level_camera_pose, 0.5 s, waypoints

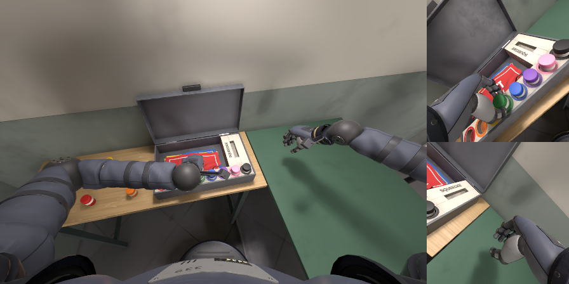R 318 528 386, 0 100 0, -36 0 93, 20, tips 15 29 124, 21 65 125, 4 64 125, -13 65 121, -28 66 109. L -57 571 285, 0 100 0, 2 0 -100, 27, tips 15 -24 125, 24 -66 126, 6 -67 125, -10 -43 56, -22 -42 51. Base. Head 0 52. Camera 676, 0 79 62, 100 0 0
R580632347500600500464500593020t500500500i500500500m500500500r500500500l500500500 L486643321500600500502500400027t500500500i500500500m500500500r500500500l500500500 B500500500 E500500

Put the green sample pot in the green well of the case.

R580632347500600500464500593021m500501500 L486646321500600500502500400012t501487497i499508498m500505498 E499500
